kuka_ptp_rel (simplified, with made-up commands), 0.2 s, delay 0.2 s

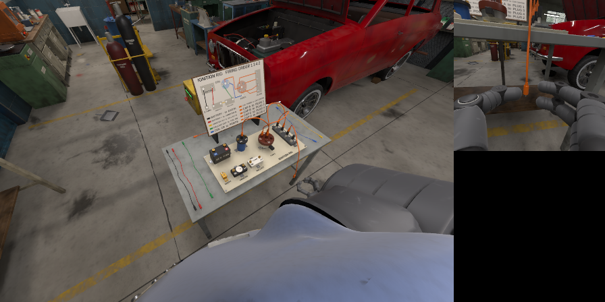R joints -39 32 11 71 14 41 133, 346 -760 706, 99 -9 -14, -9 -100 1, 25, tips 0 -25 159, 15 24 161, -15 23 160. Torso joints 914. Base. Camera 116 -41 1723, 56 -26 -79, -43 -90 -1

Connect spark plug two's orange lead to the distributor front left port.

PTP_REL {A1 0.71, A2 -0.23, A3 -0.08, A4 -0.70, A5 -0.05, A6 0.15, A7 -0.11}
GRIP(25.9)
